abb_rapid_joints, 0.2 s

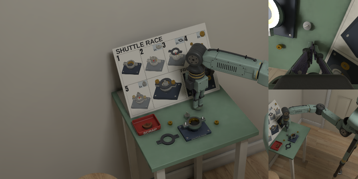R joints 12 93 -87 73 92 -94 -59, 791 256 38, 0 0 -100, 86 51 0, 2. Torso joints 617. Base. Camera -592 478 1304, 77 2 -64, -5 -99 -9
MoveAbsJ [12.0,93.4,-87.0,72.8,92.1,-94.0,-59.4], vmax, fine, tool0;
g_MoveTo 2.5;
Set_torso [616.9];
Set_base [0.0,0.0,0.0];

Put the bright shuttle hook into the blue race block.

MoveAbsJ [12.4,96.4,-85.9,74.7,94.9,-95.8,-55.0], vmax, fine, tool0;
g_MoveTo 0.0;
